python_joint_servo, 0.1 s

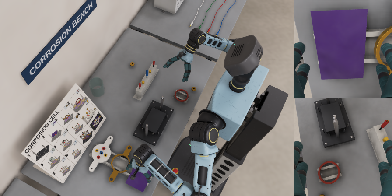R joints 16 44 -15 136 80 -87 65, 364 -95 1078, 11 66 -74, 99 -17 0, 112, tips 19 -66 131, 19 66 131, -19 66 131, -19 -66 131. L joints -44 42 34 134 -132 100 11, 255 423 924, 0 9 -100, 100 5 0, 109, tips 19 63 131, 19 -62 131, -19 -62 131, -19 62 131. Torso joints 780. Base. Camera 49 750 2329, 25 -43 -87, -84 -54 3
right.servo_j([0.280, 0.771, -0.259, 2.377, 1.404, -1.515, 1.137])
right.gripper.move(0.112)
right.move_thumb(0.019, -0.066, 0.131)
right.move_index(0.019, 0.066, 0.131)
right.move_middle(-0.019, 0.066, 0.131)
right.move_ring(-0.019, -0.066, 0.131)
left.servo_j([-0.770, 0.728, 0.600, 2.345, -2.312, 1.742, 0.200])
left.gripper.move(0.109)
left.move_thumb(0.019, 0.063, 0.131)
left.move_index(0.019, -0.062, 0.131)
left.move_middle(-0.019, -0.062, 0.131)
left.move_ring(-0.019, 0.062, 0.131)
torso.move(0.780)
base.move(0.000, 0.000, 0.000)

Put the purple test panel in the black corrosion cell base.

left.servo_j([-0.773, 0.711, 0.594, 2.347, -2.318, 1.745, 0.236])
left.move_thumb(0.019, 0.062, 0.131)
